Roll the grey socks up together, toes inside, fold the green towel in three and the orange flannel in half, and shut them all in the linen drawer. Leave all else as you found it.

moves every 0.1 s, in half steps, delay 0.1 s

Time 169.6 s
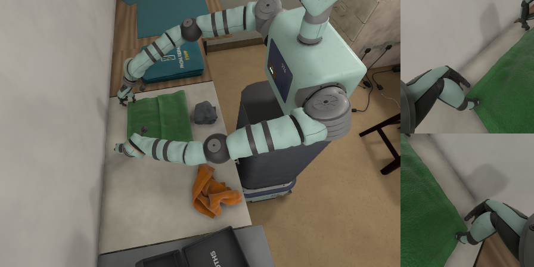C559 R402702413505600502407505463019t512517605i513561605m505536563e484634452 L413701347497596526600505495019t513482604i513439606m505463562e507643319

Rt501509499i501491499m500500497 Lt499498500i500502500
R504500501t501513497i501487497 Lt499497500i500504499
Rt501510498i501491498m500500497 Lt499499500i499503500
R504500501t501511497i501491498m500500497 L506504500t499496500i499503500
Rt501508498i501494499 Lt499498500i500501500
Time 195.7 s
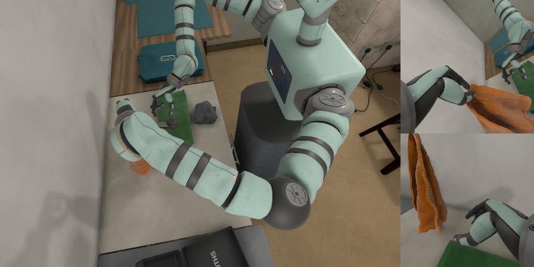C559 R456663366496573432401491496029t513511604i513568605m505537562e487596460 L448616329481594528553534423000t515467603i514453605m506462552e533599270

R510504486496516499500e489560497
R506500494498508501500e494534495
hold
hold
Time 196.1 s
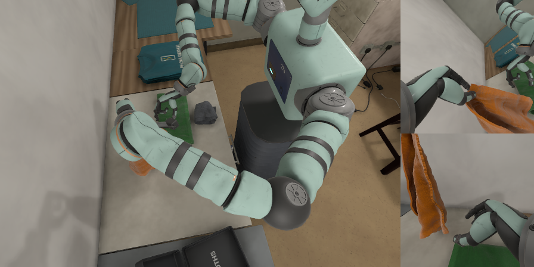C559 R459664362488571431401492509029t513511604i513568605m505537562e484609459 L448616329481594528553534423000t515467603i514453605m506462552e533599270

hold
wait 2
R501496504
hold
R501496502
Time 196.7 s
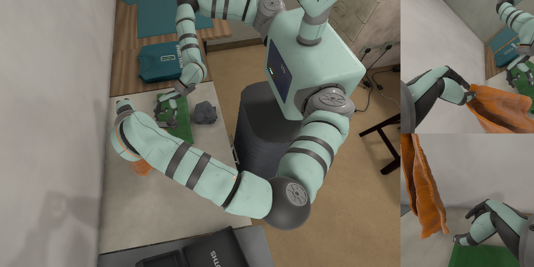C559 R458664362488571430401492509029t513511604i513568605m505537562e484609459 L448616329481594528553534423000t515467603i514453605m506462552e533599270

hold
hold
R503500495498498501500
R501504489498496501500e497520497
R500508479500492500500e496534493
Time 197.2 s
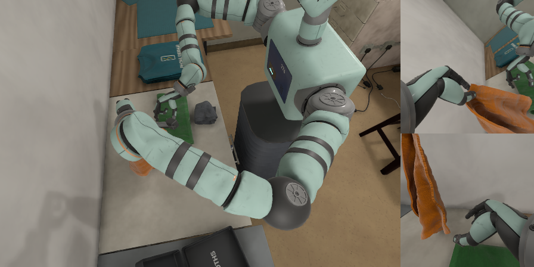C559 R458665361488570430401491508029t513511604i513568605m505537562e484609459 L448616329481594528553534423000t515467603i514453605m506462552e533599270

R499512471500490500500e496540487
R497514465500492500500e496544480
R499514463500494500500e497546476
R502512466e497546478
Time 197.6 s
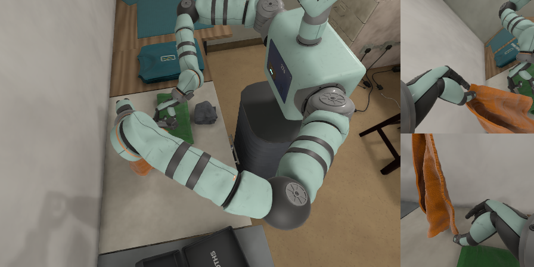C559 R458668354493571430400492502029t513511604i513568605m505537562e483617456 L448616329481594528553534423000t515467603i514453605m506462552e533599270

R502508474498498501500e501542483
R501506483e502536487
R501502491e502524493
Re501514496
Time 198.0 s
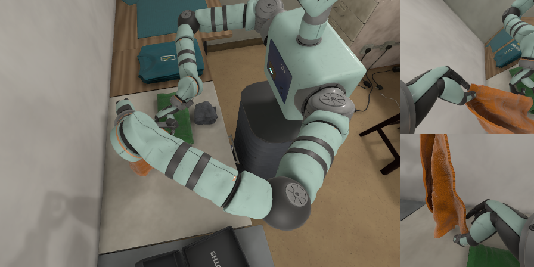C559 R457670348494570429400492500029t513511604i513568605m505537562e483626452 L448616329481594528553534423000t515467603i514453605m506462552e533599270

hold
hold
Rt500504500i500497500
Rt500506500i500495500
hold
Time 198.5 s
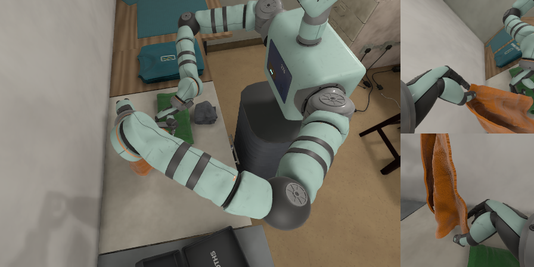C559 R457671348494570429400492500029t513511604i513568605m505537562e483627452 L448616329481594528553534423000t515467603i514453605m506462552e533599270

Rt500505500i500495500
Rt500504500i500495500
Rt500504500
Rt500504500i500496500
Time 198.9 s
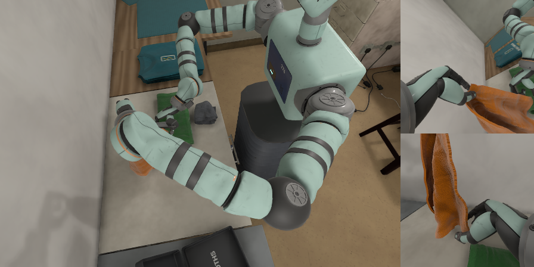C559 R457671348494570429400492500019t513518604i513562605m505537562e483627452 L448616329481594528553534423000t515467603i514453605m506462552e533599270

Rt500504500i500496500
Rt500504500i500496500
Rt500504500i500495500
Rt500504500i500495500
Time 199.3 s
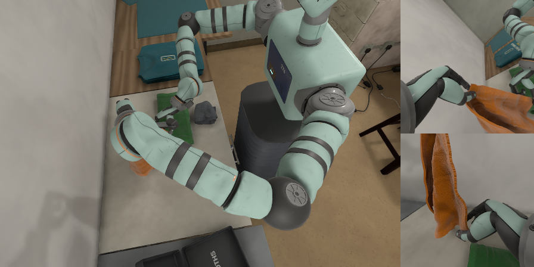C559 R457671348494570429400492500013t513522604i513558605m505537562e483627452 L448616329481594528553534423000t515467603i514453605m506462552e533599270

Rt500504500i500495500
Rt500504500i500495500
Rt500504500i500495500
Rt499504500i500495500
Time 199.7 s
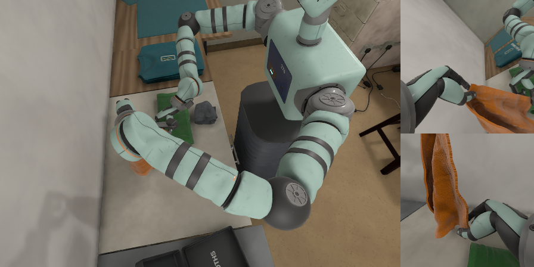C559 R457671348494570429400492500006t513526605i513552605m505537562e483627452 L448616329481594528553534423000t515467603i514453605m506462552e533599270

Rt499504500i500495500
Rt500505500i501495500
Rt500505500i501494500
Rt500505500i501494499
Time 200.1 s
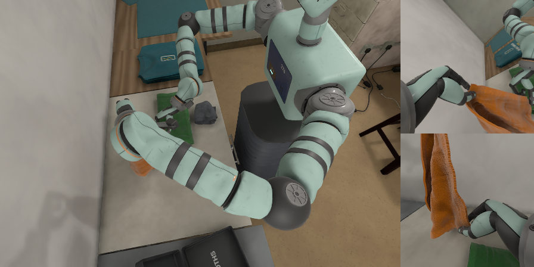C559 R457671348494570429400492500000t512530605i513547606m505537562e483627452 L448616329481594528553534423000t515467603i514453605m506462552e533599270

Rt500507500i501493498
Ri500496499
Rt501510497i501490497m500500499
Rt502516494i503485494m500500497
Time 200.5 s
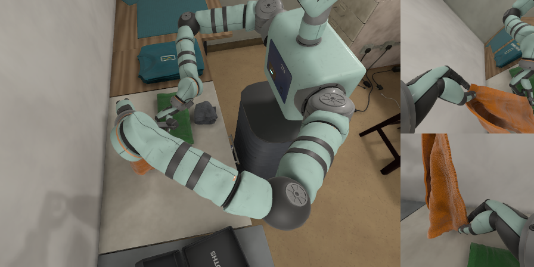C559 R457671348494570429400492500000t512531606i514545606m505537562e483627452 L448616329481594528553534423000t515467603i514453605m506462552e533599270

Rt502519492i503481492
Rm500500497
Rm500500497
hold
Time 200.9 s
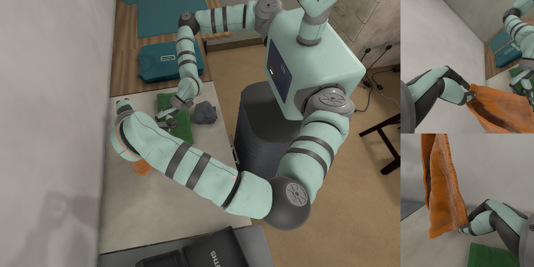C559 R457671348494570429400492500000t513531606i515544606m505537559e483627452 L448616329481594528553534423000t515467603i514453605m506462552e533599270

Rm500500497
hold
Rm500500498
Rm501500498
Rm501500498
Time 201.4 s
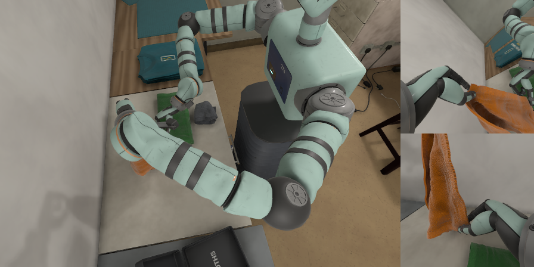C559 R457671348494570429400492500000t513531606i516543606m505537556e483627452 L448616329481594528553534423000t515467603i514453605m506462552e533599270

Rm500500498
Rm500501498
hold
hold
hold
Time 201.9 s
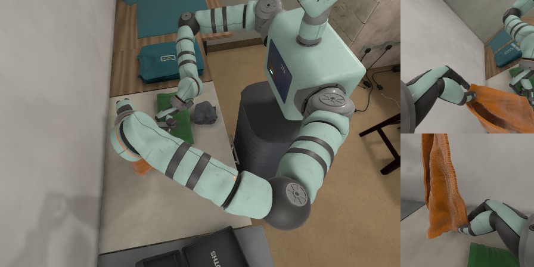C559 R457671348494570429400492500000t513531606i516543606m506538553e483627452 L448616329481594528553534423000t515467603i514453605m506462552e533599270

hold
hold
hold
hold
R500492500503498501500 L503498497500496500500
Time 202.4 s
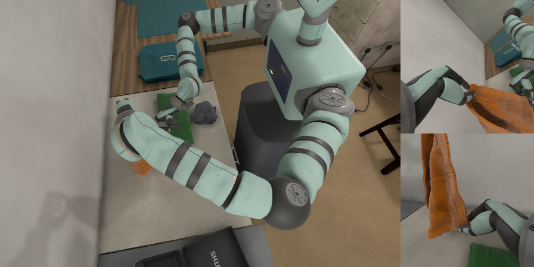C559 R457671348494570429400492500000t513531606i516543606m506538553e483627452 L448616329481594528553534423000t515467603i514453605m506462552e533599270

R497486499507498502500e499498496 L503500491498494501500
R495482497509496501500e498496494 L505504482497490499500
R494478495511494501500e497482490 L505506475497484499500
R492468494516492503500e497464484 L507508468497480499500
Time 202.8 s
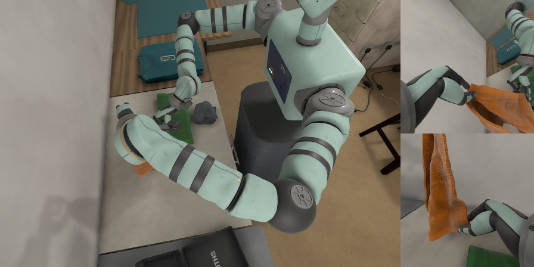C559 R456668347495574433400491497000t513531606i516543606m506538553e483626451 L449617325479594526558533426000t515467603i514453605m506462552e535599269

R489460491520492504500 L506510460497476497500
R486456488525490505500 L508514451496472495500
R481450487527488506500 L507518443494468495500
R481444487530486507500 L505520437494462495500
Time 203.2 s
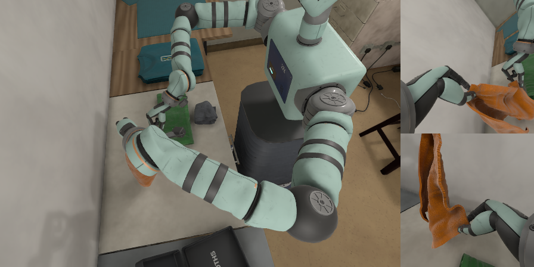C559 R453660345497584446401489488000t513531606i516543606m506538553e482616446 L450621315478595520573530438000t514467603i514453605m506462552e542597265

R481440485530486509500 L506522433496460493500e532484490
R479438486531486511500 L508522432496458493500
R481440485531486511500 L508520432496458493500
R481444487529486512500 L507518435496462495500
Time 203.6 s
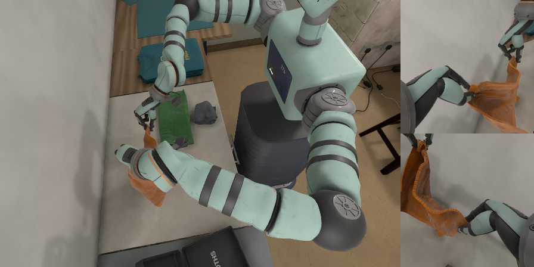C559 R448648342495594466404486475000t513531606i516543606m506538553e483602438 L451627299478597510590524463000t513467603i514453604m506462552e549594262

R484450488527488512500 L505518442496466495500
R486456490523490512500 L505516450498470494500
R487462492518492511500 L505512456498474494500
R490468495514494510500 L504510465499478496500
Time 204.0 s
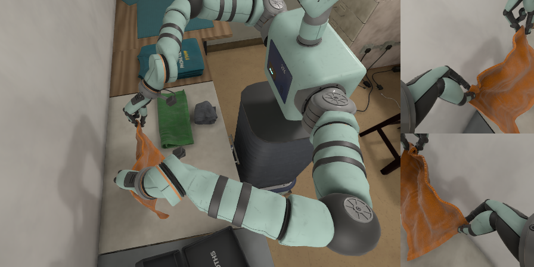C559 R444638339489598484408484464000t514531606i516543606m506538553e486595429 L452631286480598503597520486000t513467603i514453604m506462552e553593261

R495474497511494507500 L502506474499482496500
R497480499508496506500 L503504482499488498500
R498486501506498505500 L503502491497492499500
L503498495
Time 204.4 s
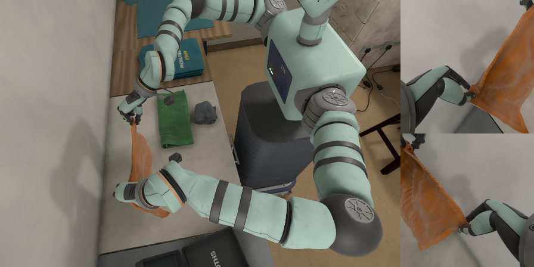C559 R442634338485599492410483459000t514531606i516543606m506538553e488592425 L452634280482598501598518498000t512467603i514453604m506462552e554593261

R501494504 L502496499500498500500
hold
R501496504
hold
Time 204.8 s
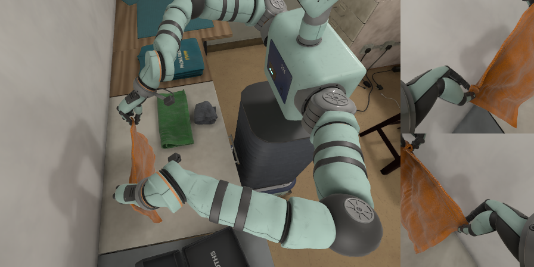C559 R442633338484599493411483459000t514531606i516543606m506538553e488592424 L452634279483598501598517500000t512467603i514453604m506462552e554593261

hold
hold
hold
hold
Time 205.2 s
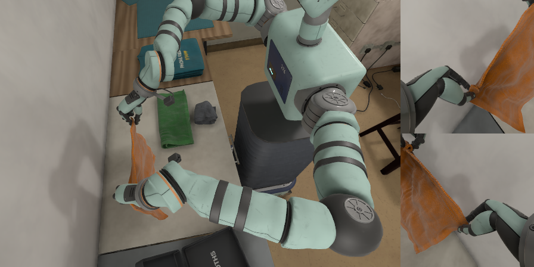C559 R442633338484599493411483459000t514531606i516543606m506538553e488592424 L452634279483598501598517500000t512467603i514453604m506462552e554593261

hold
hold
hold
hold
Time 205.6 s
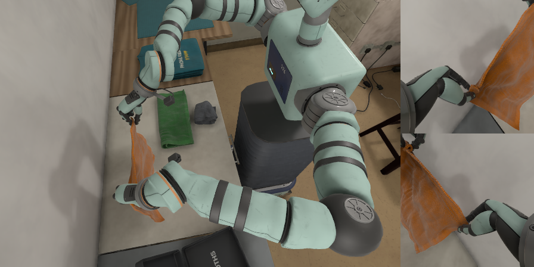C559 R442633338484598493411483459000t514531606i516543606m506538553e488592424 L452634279483598501598517500000t512467603i514453604m506462552e554593261

hold
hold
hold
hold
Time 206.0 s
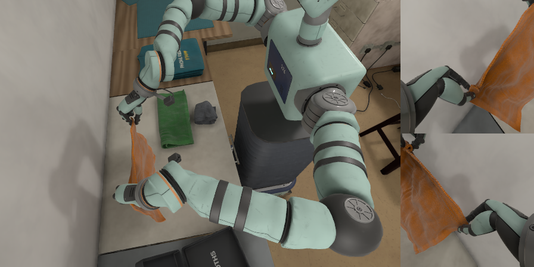C559 R442633338484598493411483459000t514531606i516543606m506538553e488592424 L452634279483598501598517500000t512467603i514453604m506462552e554593261

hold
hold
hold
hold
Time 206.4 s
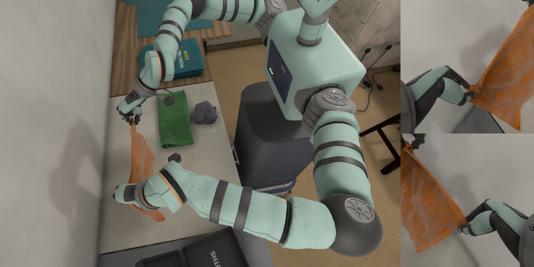C559 R442633338484598493411483459000t514531606i516543606m506538553e488592424 L452634279483598501598517500000t512467603i514453604m506462552e554593261

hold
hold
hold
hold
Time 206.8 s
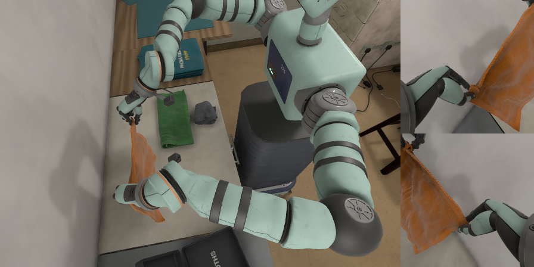C559 R442633338484598493411483459000t514531606i516543606m506538553e488592424 L452634279483598501598517500000t512467603i514453604m506462552e554593261

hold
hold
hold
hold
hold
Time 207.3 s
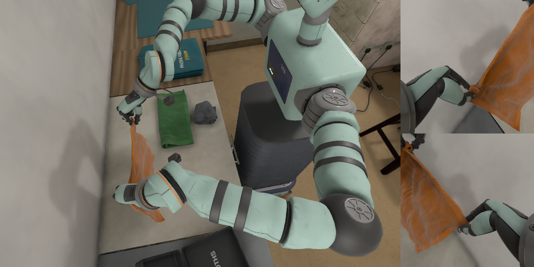C559 R442633338484598493411483459000t514531606i516543606m506538553e488592424 L452634279483598501598517500000t512467603i514453604m506462552e554593261

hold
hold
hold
R502506506e499502498 L503506503498502501500
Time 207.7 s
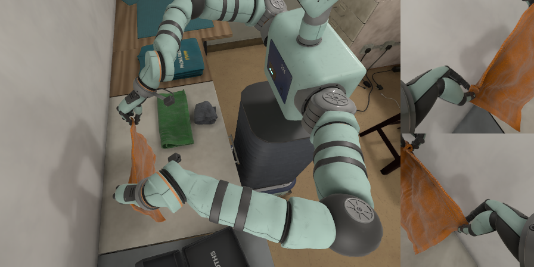C559 R442633338484598493411483459000t514531606i516543606m506538553e488592424 L452634279483598501598517500000t512467603i514453604m506462552e554593261

R502518506e499508496 L505518503498506501500
R507530508e496510499 L509528503500508500500
R518538509499500498500e494512502 L519536507499508498500
R535538512501500497500e494512506 L534538508499508496500
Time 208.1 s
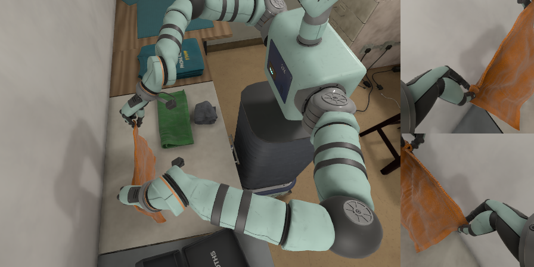C559 R443639338484599493411483459000t514531606i516543606m506538553e488592424 L453639280483598501598517495000t512467603i514453604m506462552e555594260

R550532513503500495500 L550532511500508494500
R566522517503500491500 L567522514499506492500
R575516518505500488500 L576514516498502488500
R579516517508500485500 L579514517498500482500
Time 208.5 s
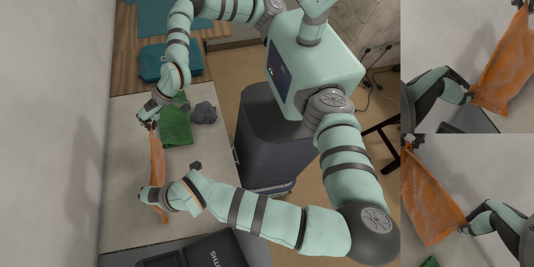C559 R454645340489599495410488458000t514531606i516543606m506538553e488593427 L465646282488599501599512491000t513467603i514453604m506462552e562596258

R579520517508500481500 L578518515498500480500
R577524518508500479500 L576522514497502478500
R574528516508500481500 L574528514499502477500
R572534515508502481500 L572532515499500477500
